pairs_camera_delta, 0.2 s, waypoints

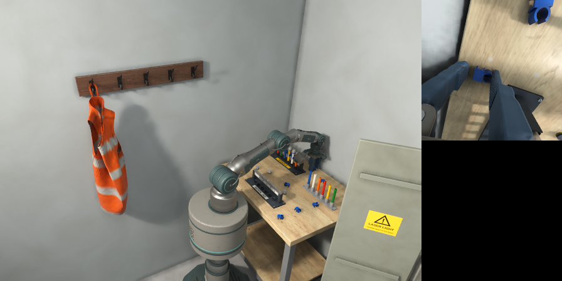R 704 202 2099, 0 87 49, -86 25 -45, 46. Base. Camera 1218, 0 -87 -49

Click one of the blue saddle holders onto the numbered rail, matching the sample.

position x=+0 y=+5 z=+3 rotation rx=+0.0 ry=+0.0 rz=-0.1 | base forward=+0 left=+0 turn_left=+0.0
